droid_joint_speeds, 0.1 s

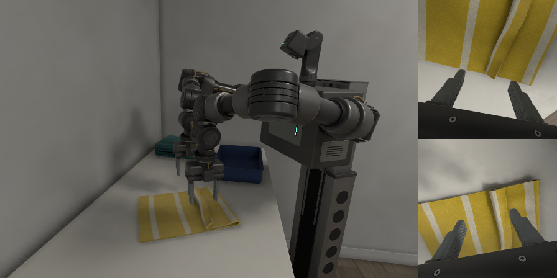R joints 104 11 -105 100 -75 11 88, 500 -77 105, 0 0 -100, -100 -1 0, 70. L joints 106 19 -109 105 -74 11 -95, 504 140 105, 0 0 -100, -100 -1 0, 70. Torso joints 675. Base. Camera 724 817 503, -31 -91 -27, -95 31 3

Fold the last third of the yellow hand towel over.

[0.00, -0.02, -0.28, 0.16, 0.30, -0.11, 0.16, 0.36, 0.00, 0.00, -0.30, 0.13, 0.31, -0.12, 0.09, 0.37, -0.004, 0.000, 0.000, 0.00]
